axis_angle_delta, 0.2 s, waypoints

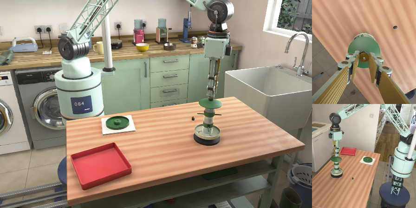R 730 573 262, 0 0 -100, -74 67 0, 25. Camera 1646 1 703, -85 28 -44, 31 95 0

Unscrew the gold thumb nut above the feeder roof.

position: 0.0 0.0 0.0; rotation: 0.00 0.00 1.00 17.5; gripper: 0.0
